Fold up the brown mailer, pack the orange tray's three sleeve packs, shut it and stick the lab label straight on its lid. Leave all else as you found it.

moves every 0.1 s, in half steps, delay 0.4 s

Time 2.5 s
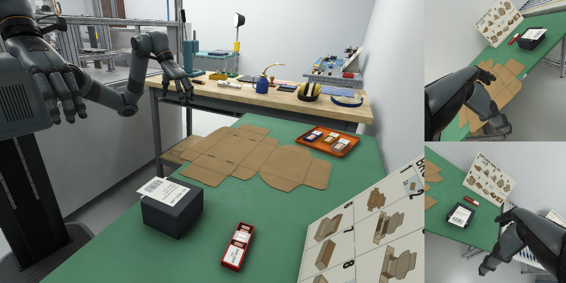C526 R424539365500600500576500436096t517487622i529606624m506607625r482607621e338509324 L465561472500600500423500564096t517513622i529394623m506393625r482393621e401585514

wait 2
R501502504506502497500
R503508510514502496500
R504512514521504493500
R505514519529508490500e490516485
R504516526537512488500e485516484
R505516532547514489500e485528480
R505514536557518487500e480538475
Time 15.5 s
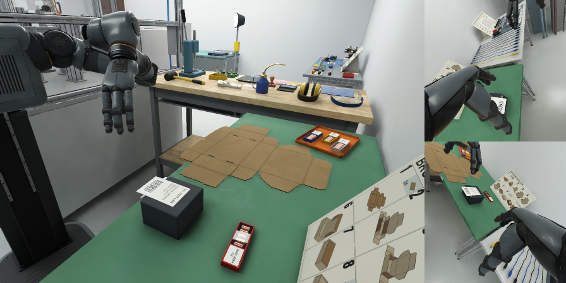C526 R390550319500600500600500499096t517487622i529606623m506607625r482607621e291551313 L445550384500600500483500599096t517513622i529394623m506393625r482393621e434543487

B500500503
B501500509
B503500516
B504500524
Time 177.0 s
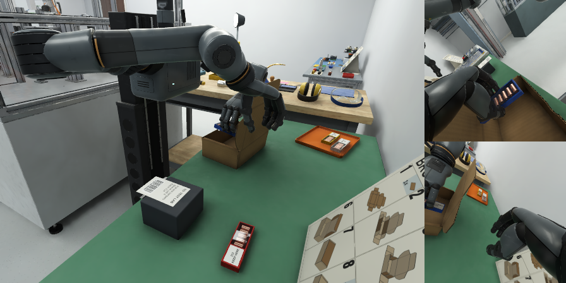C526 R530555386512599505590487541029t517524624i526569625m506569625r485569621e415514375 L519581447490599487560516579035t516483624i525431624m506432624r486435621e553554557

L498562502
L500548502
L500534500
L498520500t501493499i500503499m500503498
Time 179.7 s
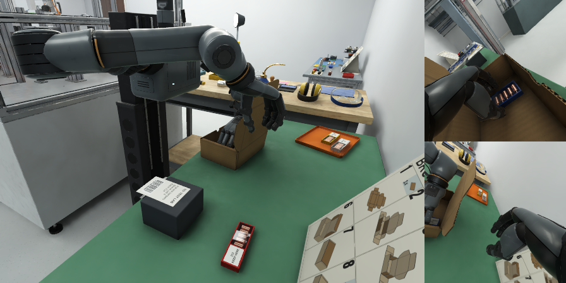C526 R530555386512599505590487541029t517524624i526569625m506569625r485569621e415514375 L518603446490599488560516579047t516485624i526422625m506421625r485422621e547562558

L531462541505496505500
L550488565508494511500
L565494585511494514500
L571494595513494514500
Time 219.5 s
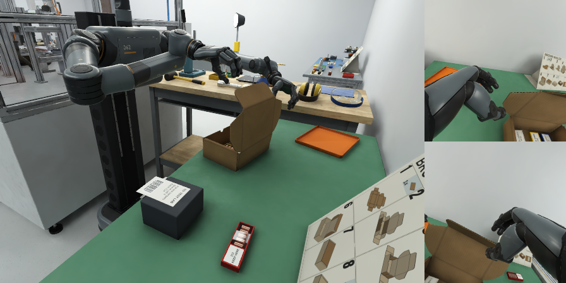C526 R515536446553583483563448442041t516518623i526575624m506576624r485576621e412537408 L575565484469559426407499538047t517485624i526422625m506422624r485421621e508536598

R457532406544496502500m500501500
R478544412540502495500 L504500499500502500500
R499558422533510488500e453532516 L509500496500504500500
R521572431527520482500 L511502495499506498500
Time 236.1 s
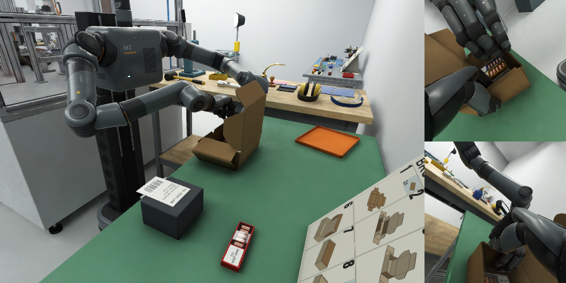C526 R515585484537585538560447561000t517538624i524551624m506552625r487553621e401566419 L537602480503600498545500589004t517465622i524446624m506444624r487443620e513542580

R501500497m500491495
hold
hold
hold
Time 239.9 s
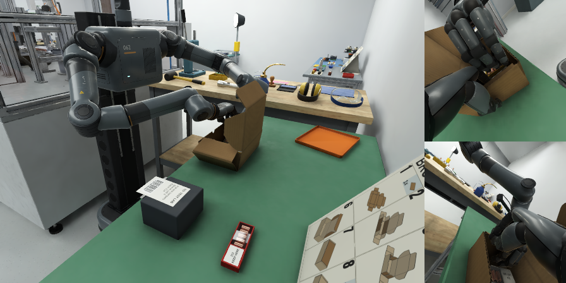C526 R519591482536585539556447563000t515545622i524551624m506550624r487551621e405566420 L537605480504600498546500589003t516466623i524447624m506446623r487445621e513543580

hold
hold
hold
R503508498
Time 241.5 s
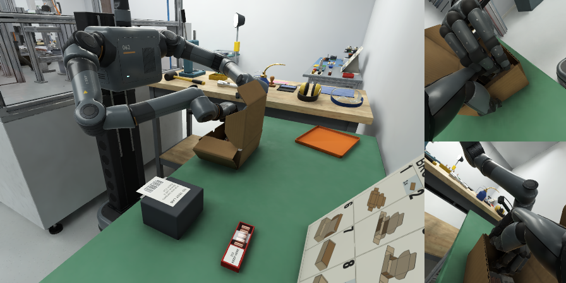C526 R521592484535583542552445565000t516544622i524553625m506550624r487548621e408567422 L537605480504600498546500589003t516466623i524447623m506446624r487446621e513543579

R498506501e502490492
R499488503
R498472501
R485456481498496501500t501505499m500500499r500504500
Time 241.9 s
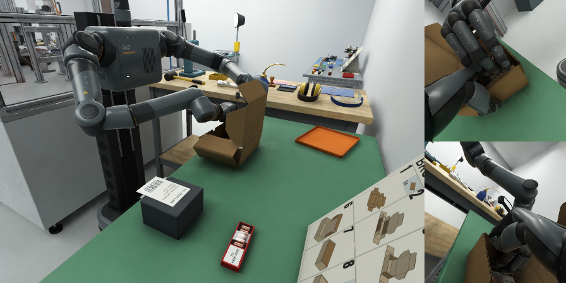C526 R521592484535583542553445565000t517543622i524555626m506550624r487548621e408567422 L537605480504600498546500589003t516466623i524447623m506446624r487446621e513543579

R470454455497494502500
R463458440497494502500t501503499i500497498m500501500r500505500
R463464436497494502500t500499500i500501499m500503500r500504500
R467474438497494502500t500491501i501508500m500509501r499508500
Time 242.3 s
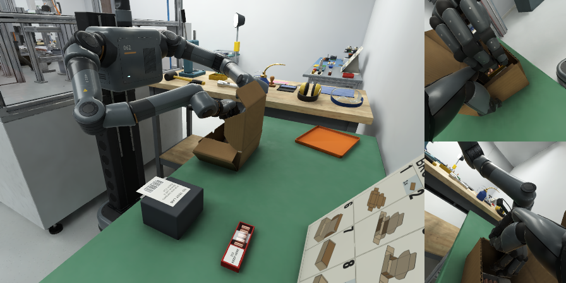C526 R520588484534585541553447566000t517542623i524552625m506549624r487547621e408565420 L537605480503600498546500589003t516466623i524447623m506446624r487446621e513543580

R471482445497494502500t500496501i500503500m500505501r500504500
R475490447498494504500t500492501i501507500m500508501r499507500
R477496450498496504500t500498500i500502500m500503500r500503500e480486487
R479498454498496501500t500493500i501507500m500507500r499507500e481486489
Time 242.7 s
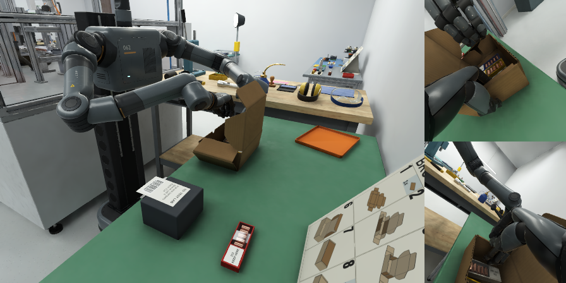C526 R512579470531586540551449569000t517541623i524553625m506552624r487553621e402560414 L537605480503600498546500589003t516466623i524447624m506446624r487446621e512543580

R478500452498496501500t500498500i500502500m500501500r500501500
R479500454498496501500t500494500i501506500m500506500r499506500
R479500454497496502500t500498500i500502500m500501500r500502500
R479502449498496504500t500493500i501507500m500507500r499507500
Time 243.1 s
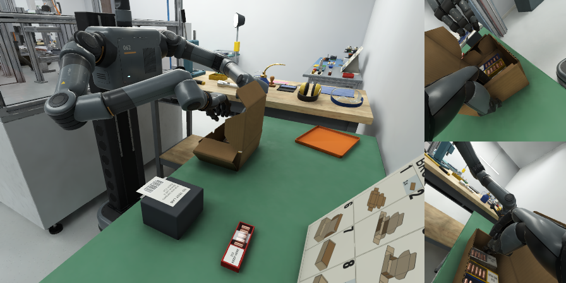C526 R506577459528587540549451572010t517534624i525560625m506560625r486560621e397557411 L537605480503600498546500589003t516466623i524447624m506446624r487446621e513543580

R477504443498494504500t500498500i500501500m500501500r500501500
R479512435497494502500t500494500i501506500m500506500r499506500
R482518428497494502500t500490500i501510500m500510500r499510500
R483524427497494502500t500485500i501515500m500515500r499515500 Lt506468485i499518491m500508496
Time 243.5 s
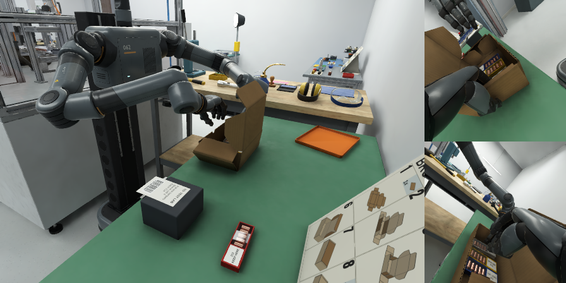C526 R501577449526588539548453574019t517529624i525565625m506565625r486565621e392555410 L537605480503600498546500589003t516466623i524447624m506446624r487446621e512543580

R485526433497494502500t500482500i502517500m500517500r498517500e507490496
R492518459t500482500i502517500m500517500r499516500
R498506487t500483500i502516500m500517500r499515500
Rr499511500
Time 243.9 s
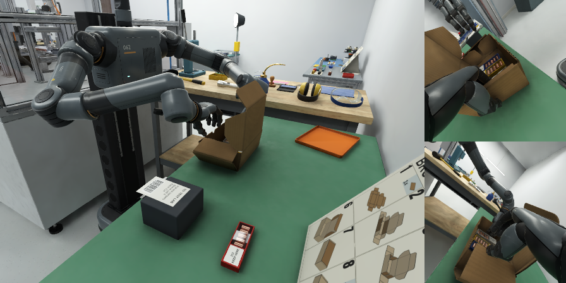C526 R496580434523589539545455577038t517520624i526574625m506574625r485575621e391553409 L537605480503600498546500589003t516466623i524447623m506446624r487446621e512543580

hold
R500506500
R504536502503500498500
R507566507507498496500
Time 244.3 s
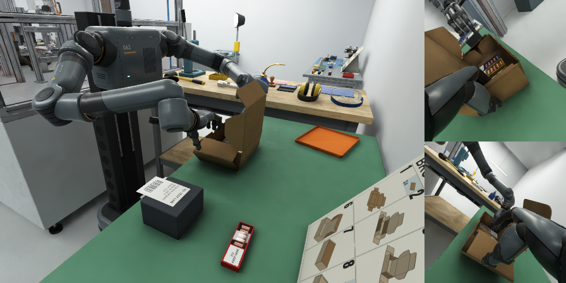C526 R495583427522590538544456578081t516498624i528596625m506596625r483595621e391552408 L537605480504600498546500589003t517466623i524447623m506446624r487446621e512543580

R509566511508498497500
R509548513508500497500t500502500i500498500m500498500r500498500
R510518519t500504501m500500499
R512490521t500506501i500497501m500499500r500495500
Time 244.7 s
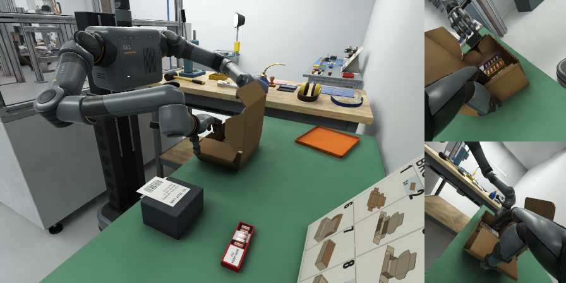C526 R495588427522589540543454578087t516495624i528598625m506599625r483599621e392554409 L537605480504600498546500589003t517466623i524447623m506446624r487446621e513543579

R510482519t500506501i500496501m500498500r500495500
R508484516t500506500
R507488514t500505500i500497500
R509490513t500506500i500497500m500498500r500499500
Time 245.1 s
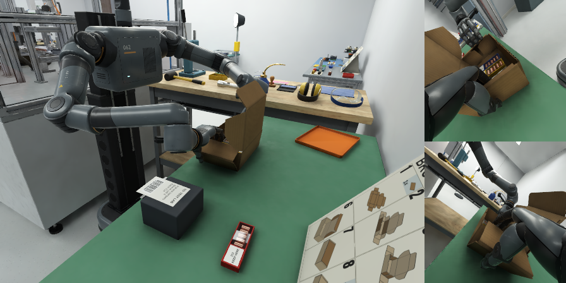C526 R497596431524587544542450576084t516498624i528597625m506598625r483597621e394559413 L537605480504600498546500589003t517466623i524447623m506446624r487446621e513543580

R508494512t501507500i500496500m500497500r500498500
R505498511t501508500i500496500m500496500r500498500
R504500509491500504500t500509500i500495500m500496500r500497500e502486492
R504502509479500512500t500509500i500494500m500495500r500496500
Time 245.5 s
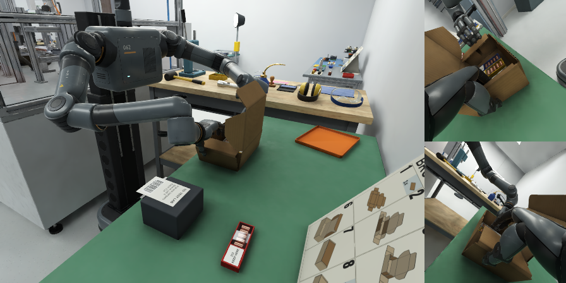C526 R499593434524587544542450576075t517503625i528593626m506597625r483593621e395559412 L537605480504600498546500589003t517466623i524447623m506446624r487446621e512543580

R507512510466500518500t501510499i500494499m500495499r500496500
R506522513459500522500t501511499i500494500m500495500r500496500
R506514508474500515500t501513498i499492499m500492500r501493500
R502504503491500504500t501515498i499490499m500490500r501491500
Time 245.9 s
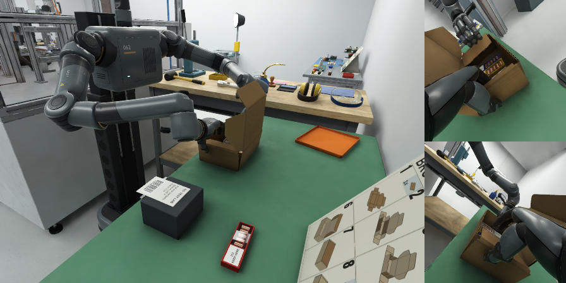C526 R500592436521590539543455579064t517510625i527587626m506592625r484590621e396558412 L537605480504600498546500589003t517466623i524447623m506446624r487446621e512543580

Rt501517497i499489498m500490499r501491500
Rt501518496i499490498m500491499r501492500
Rt501519496i499491499m500492499r501493500 Lt505467485m500507497r501508496
R503500505t501518495i500493499m500494499r501494500
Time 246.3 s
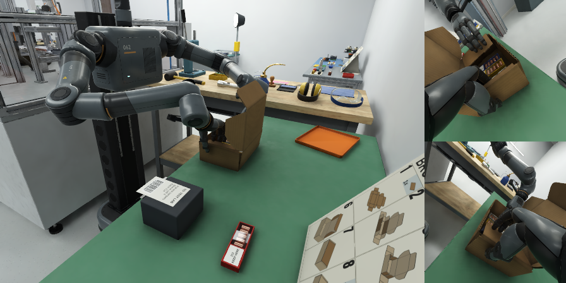C526 R501595437510598518547479586048t517517624i526579625m506584625r484583621e399552409 L537605480504600498546500589003t517466623i524447623m506446624r487446621e513543580

Rt500511498i500497500m500497500r500495500
Rt500506499i500501500
Rt499502500i500503501m500502501
R504504507495500503500t500499500i500504501
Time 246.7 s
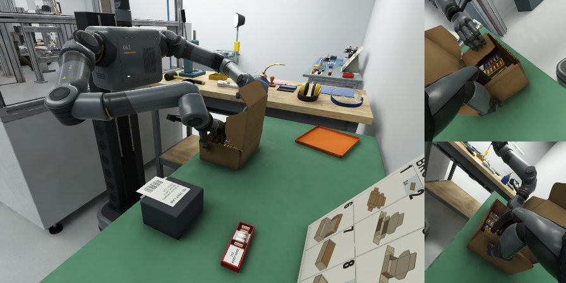C526 R500596437510598517547480586029t518525623i525568623m506572623r485573621e399552409 L537605480504600499546500589003t516467623i524447623m506446624r487446620e513543580

R506518508479500512500t500499500m500502501
R505526508471500517500i500502500
R502530503476500514500t500501500r500501500
R498526497484500508500t500499500i500501500m500496500r500497500
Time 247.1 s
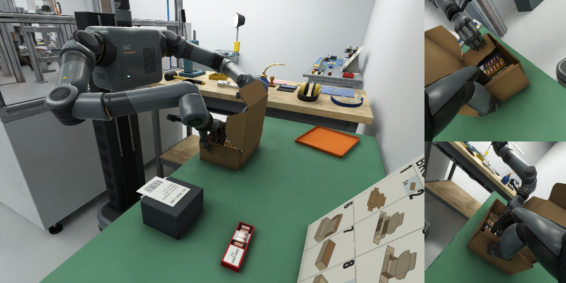C526 R500596437510598517547481586030t517524623i526569624m506571624r485569621e399552409 L538605480504600499546500589003t516467623i524448623m506446624r487446620e513543580

R495520492i500501501m500495500
R494512487m500495500
R493506486503500498500t500503500i500499500m500500499
R494500487508500497500t500506499i500497499m500500499
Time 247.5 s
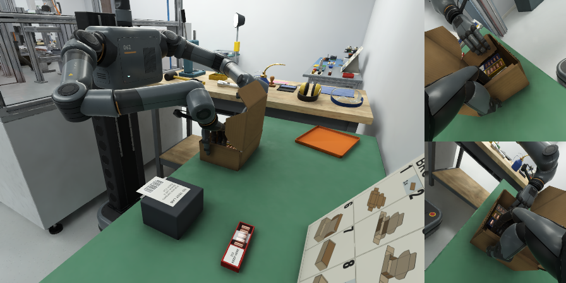C526 R501601437499600499548501588034t517522623i526571624m506573625r485569621e404550409 L538605480504600498546500589003t516467623i524447623m506446624r487446620e512543580

R495498489511500495500t500508499i500496499m500499499r500498499
R497498492512500492500t500507499i500496499m500498500
R498498497514500493500t501505500i500497500m500497500
R498496497514502493500t501505500i500496500m500497500
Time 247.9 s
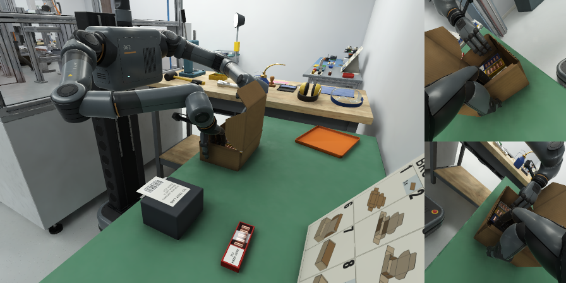C526 R500603435500600499548501588032t517523623i526572625m506569624r486567622e403550409 L537605480503600498546500589003t516467623i524447623m506446624r487446620e512543580

R498498497513502491500t500505499i500496499m500496499
R499500496510500493500t500506498i500494499m500495499
Rt500507498
R501500502498500501500t501507498i500495499m500496499
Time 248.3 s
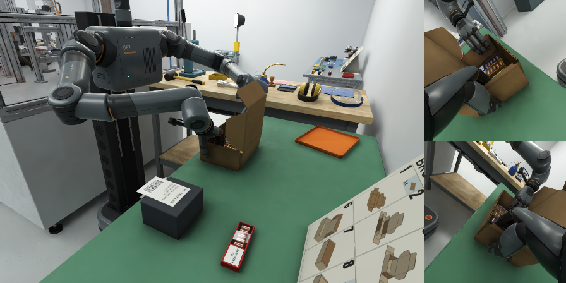C526 R499603434505599509547490587021t517531622i525568624m506568624r486567621e401552410 L537605480503600498546500589003t516467623i524447623m506446624r487446620e513543579

R502500503490500507500t501507498i500495499m500496499r500499500e508486494
R503500505482500509500t501508498i500495499m500496499
R502500506481500510500t501509498i500495499r500499500
R501500504484500508500t501511497i500495499m500497500r500499500
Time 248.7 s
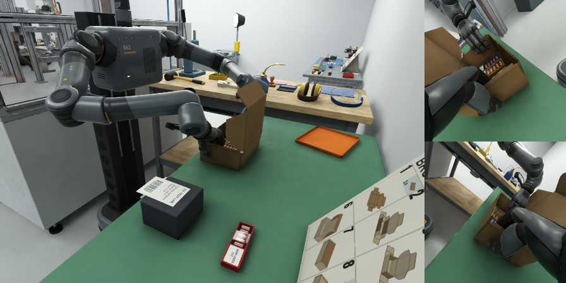C526 R499603434508599515547483586013t517535621i525563624m506564624r486565620e399553410 L537605479503600498546500589003t516467623i524447623m506446624r487446620e513543579

R502500503492500506500t501511497i500495499m500497500r500498500
Rt501512496i500494499m500496500
Rt502514495i499493498m500495499r500498500
Rt502516494i499492497r500498500
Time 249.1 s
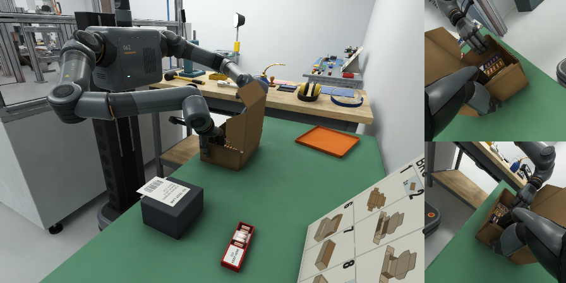C526 R499603434501600502548497588007t517537621i525560623m506561623r486564620e401550409 L537605480503600498546500589003t516467623i524447623m506446624r487446620e513543579

Rt501510497i500496499m500497499r500499500
R502502503t500502500i500499500m500500499r500501500
Rt500499500i500501500m500501500r500502500
R506502501i500502500m500502500r500502500
R514502496r500501500
R526502488
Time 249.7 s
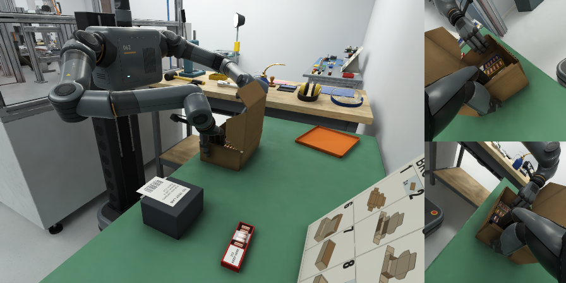C526 R499603434500600500548500588005t517537622i525559623m506559624r486561620e402550409 L537605480504600498546500589003t516467623i524447623m506446624r487446620e513543580

R534502482
R540502481t500504499
R540500481t500498501i500500501m500501501r500501500
R532502486t501509498i500497500m500498500r500499500 Li498520490m500505498r500503498
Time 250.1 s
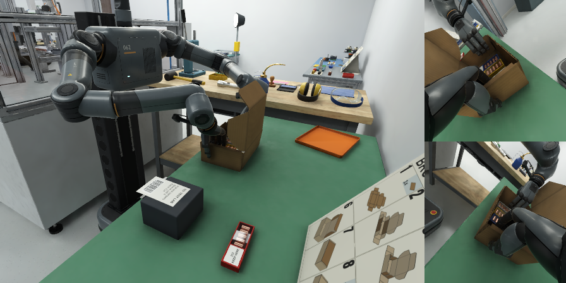C526 R501603433500600500548500588011t517534622i525561624m506562624r486563621e404550409 L537605480504600498545500589003t516467623i524447623m506447624r487447620e513543580

R521502491t502523492i499490497m500494498r500497499
R510500493t504535483i499483492m500490495r500495499
Rt504532485i499487494r500495498 Lt501479493i499513495m500503499r500501500
Rt504531485i499487494m500490496r500494498 L497500499t500496499i500502499m500500499r500500501
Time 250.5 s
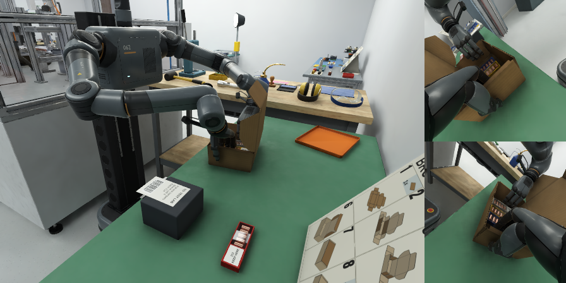C526 R509603429500600500548500588015t517531623i525561624m506562625r486565621e412549412 L537605480504600498545500589003t518466623i524446624m506448623r487450619e512543580

L497496499t500501500i500499500m500499500r500499500
L496494501i500499500m500498500r500498500
L489480505t500500499i500498500m500497500r500497500
L481452510t500500499i500497500m500497500r500496500
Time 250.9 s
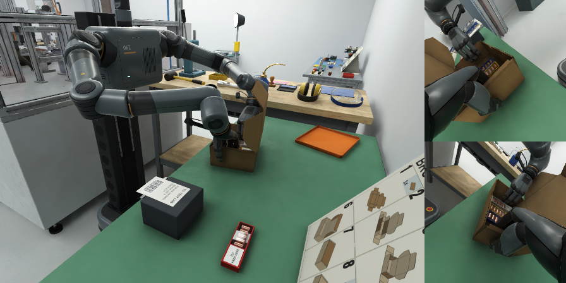C526 R510603428500600500548500588005t517536622i524555622m506560623r486564620e414549413 L537605480504600498545500589004t518467623i524446624m506448624r487451618e512543580

L472426516t500504500i501491500m500490501r499491501
L467414519t500506500i501491500m500489501r499490501
L462422508497500502500t499499500i500497500m500496500r499493502
L456446481490498507500t499496500m500500501e500482512
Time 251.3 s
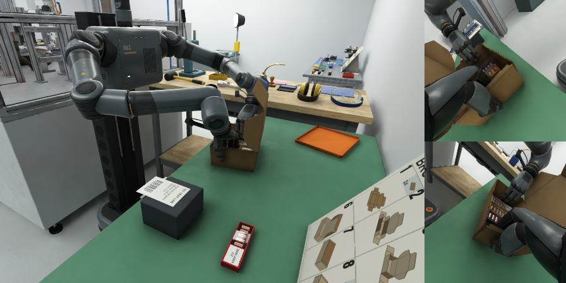C526 R511603428500600500547500588004t516537622i524555622m506560624r486564620e415549413 L536602480503600498545500589010t518470623i524443624m506445623r487448619e512542581

L447466456482494512500t499493500i500503500m500504500r500502501
L438476435476492514500t500495500i500503500m500504500r500504501
L432482423471492514500t500495500i500503500m500505500r500504500
L432490415469492515500t500496500i500504500m500505500r500505500
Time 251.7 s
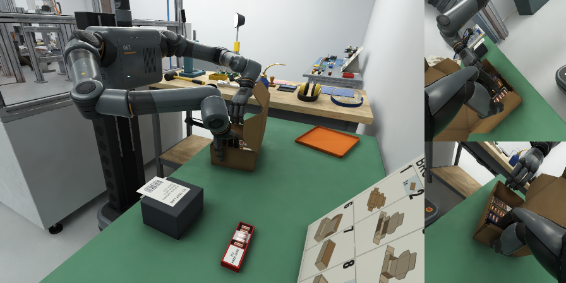C526 R511603428500600500548500588004t517537622i524556623m506560624r486563620e415549413 L528585482503600496545502589020t517473623i525436624m506437624r486438620e512535588

Rt506530486 L437502412469492515500t500496500i500504500m500505500r500505500e496544464
L441514407469492515500t500496500i500504500m500505500r500505500
L447520408468492514500t500496500i500504500m500505500r500504500
L454522420473492510500t500496500i500504500
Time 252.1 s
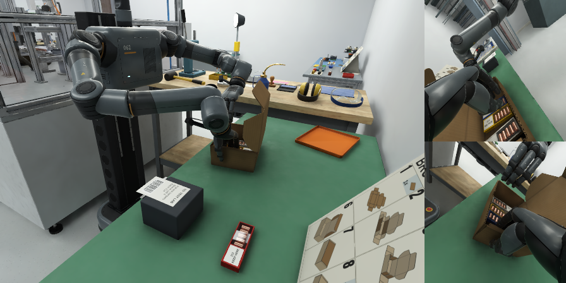C526 R511603428500600500548500588004t517537622i524556623m506560624r486563620e415549413 L514580466494597477539524589009t517466623i525440624m506442625r486442621e512539586

L469516442481494508500t500496500i500504500
L483508471489498505500t500498499i500501499m500501499
Lt501487495i499507497m500504498
Lt503475489i499513494m500507496
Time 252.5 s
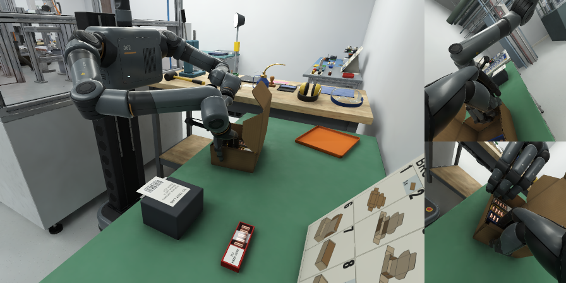C526 R511603428500600500548500588004t518538622i524556623m506560624r486563620e414549413 L501583446485588456530547583000t517462623i524445624m506448625r487448621e510550576

Lt505467482i498519491m500510495
Lm500510495
hold
hold
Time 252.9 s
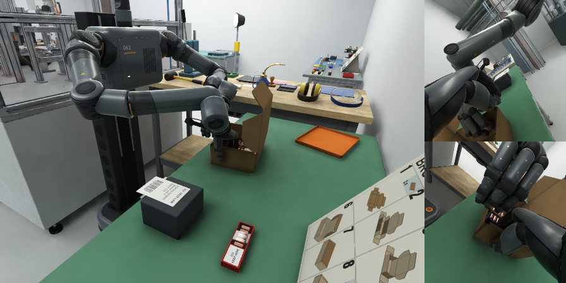C526 R511603428500600500548500588004t518538622i524557623m506560624r486563620e415549413 L498584440483585450527553580000t517457622i524447624m506450624r487448621e508556571

hold
Rt504528486i499484493 L497500499510486501500
R500498500 L493498500521470498500e487522499
L487494499526458500500
L488492496529450500500
R498498501 L492492496529446497500
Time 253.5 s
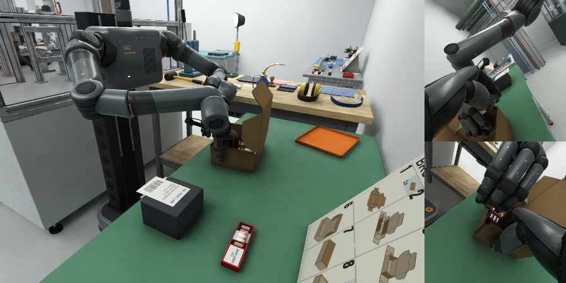C526 R511603428500600500548500588004t518538622i524557623m506560624r486563620e415549413 L498584440484585450526552581000t516454621i524447624m506450624r487449621e508556572

L497494495527444497500
L497496495518442498500
L498496494509442496500
R500498500 L501500494503442493500
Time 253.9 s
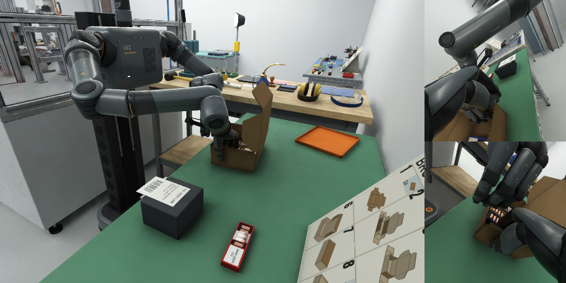C526 R511603428500600500548500588004t518538622i524557623m506560624r486563620e415549413 L497584440497594466496534594000t516454621i524447624m506450624r487449621e503563568

L503504493495442492500
L506506491490442488500e464520457
L512506490487440484500e466514453
L516508487486442483500e466510448
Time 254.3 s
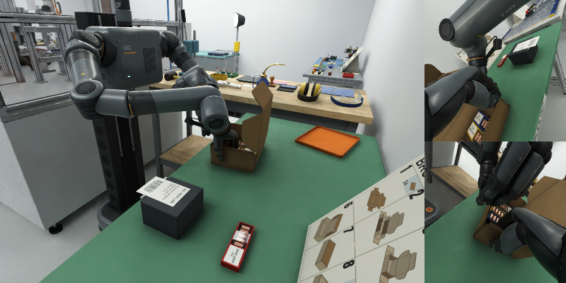C526 R510603428500600500548500588004t518538622i524557623m506560624r486563620e414549413 L497583440509597478461524589000t516454621i524447624m506450624r487449621e497570557

L515512486485444481500e466504445
L515512486487452480500
L516510487491464482500
L510506493495480489500
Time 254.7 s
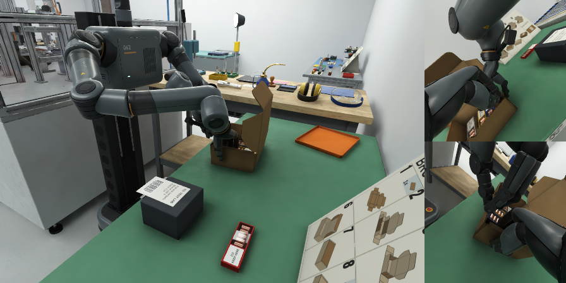C526 R511603428500600500548500588004t518538622i524557623m506560624r486563620e414549413 L500584438529594479426535558000t516454621i524447624m506450624r487449621e489575547

hold
hold
L500500500500500500500
hold
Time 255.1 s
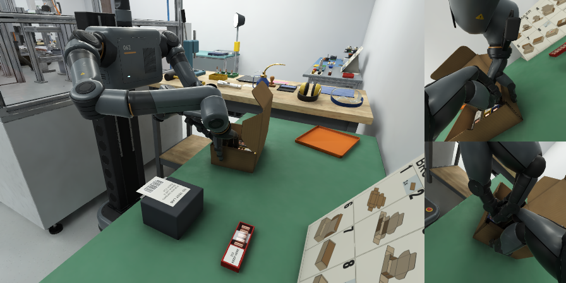C526 R510603428500600500548500588004t518538622i524557623m506560624r486563620e414549413 L504586435546587484418549529000t516454621i524447624m506450624r487449621e483575537

L500502500
L503506505
L507510507
L505516504
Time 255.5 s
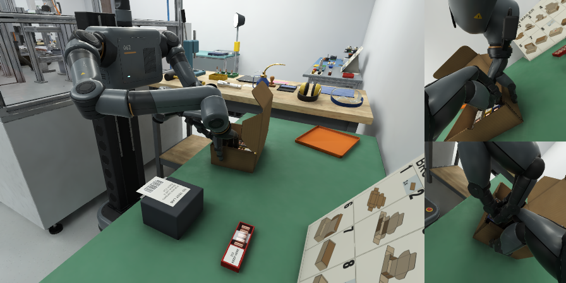C526 R510603428499600500548500588004t518538622i524557623m506559624r486562620e414549413 L504586435548586484418550527000t516454621i524447624m506450624r487449621e482575536

L504520502
R500500500 L503520501
R500502500 L504520499
R500506500 L504526499t505476487i499516492m500510495r500504500
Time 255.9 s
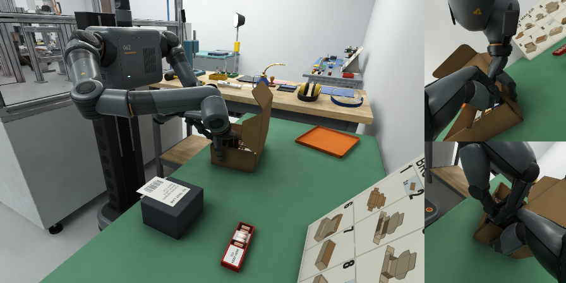C526 R511603428499600500548500588004t518538622i524557623m506559624r486562620e415549413 L504588436548586484418550528000t516454621i524447624m506450624r487449621e482575536

R500510500 L504530499t504481490i499514494m500508496
R500512500 L506532498t504485493i499511495m500507497
R500514500t502521491i499488495m500493497r500496499 Lt503490496i499509497m500505498
R501514502500500500500t501507498i500496499m500497499r500499500 L508532497t502495498i499506498m500504498
